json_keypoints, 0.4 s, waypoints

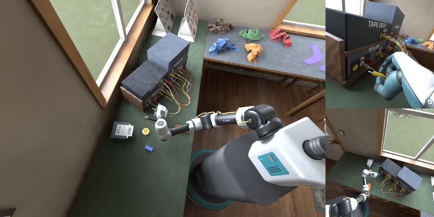R 348 -588 78, 10 -55 -83, -68 -65 35, 2, tips 17 34 106, 19 56 108, 7 45 64, -10 43 57, -22 42 52. Base. Camera 541 -104 1054, -22 -43 -88, -92 40 3
{"arm": {"points": [335.9, -521.1, 177.3, 355.3, -580.6, 74.3, 340.7, -594.5, 81.9], "thumb": [17.0, 34.2, 106.1], "index": [18.5, 56.3, 108.0], "middle": [6.8, 45.1, 63.5], "ring": [-10.0, 43.2, 56.7], "little": [-22.2, 41.8, 51.6]}, "base": [0.0, 0.0, 0.000]}

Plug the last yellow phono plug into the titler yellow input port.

{"arm": {"points": [364.1, -542.4, 150.5, 368.0, -604.4, 47.3, 351.6, -613.8, 54.3], "thumb": [18.0, 40.7, 103.1], "index": [19.5, 49.8, 104.0], "middle": [6.8, 45.1, 62.6], "ring": [-10.0, 42.9, 55.8], "little": [-21.1, 41.0, 51.2]}}
